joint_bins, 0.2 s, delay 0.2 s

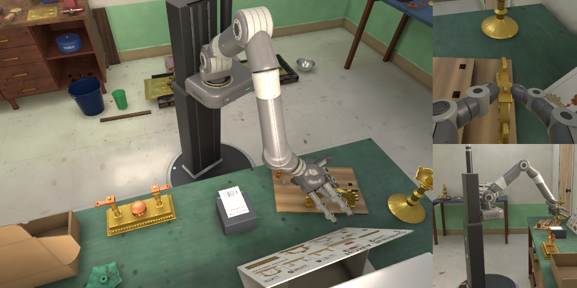R joints 18 43 -1 104 -74 -56 143, 731 -20 114, 59 57 -57, 71 -70 3, 12, tips 0 -19 175, 30 108 169, 0 16 177, -30 109 169. Torso joints 726. Base. Camera 911 -705 960, -53 44 -72, 64 77 -1

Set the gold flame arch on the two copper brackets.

128 126 128 128 127 128 130 0 128 128 128 128 125 129 128 128 128 128 125 130 128 128 128 128
